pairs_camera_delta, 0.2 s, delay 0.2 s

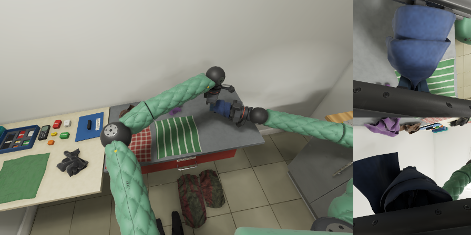R 215 -56 957, -94 -23 24, -33 77 -55, 12. L 191 -53 977, 7 65 76, -33 73 -59, 7. Base. Camera 1645, -7 -65 -75

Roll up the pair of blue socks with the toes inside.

R: position x=+5 y=+2 z=-1 rotation rx=+0.0 ry=-0.1 rz=+0.0 grip=+1 | L: position x=+0 y=+0 z=+0 grip=-3 | base forward=+0 left=+0 turn_left=+0.0
